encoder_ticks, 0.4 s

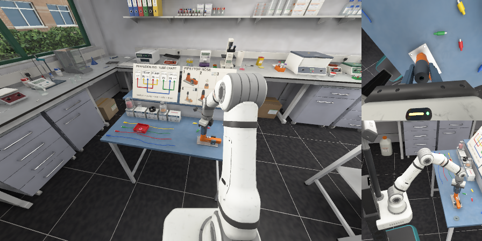R joints 1 31 101 1 48 124, 600 -10 956, 0 1 -100, 81 -59 0, 37. Torso joints 505. Base. Head 0 40. Camera 9 150 1546, 77 0 -64, 0 -100 0
2062,2402,3194,2054,2594,3464,37,505,0,0,2048,2048,2502

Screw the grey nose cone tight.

2063,2400,3199,2052,2589,3945,27,505,0,0,2048,2049,2502
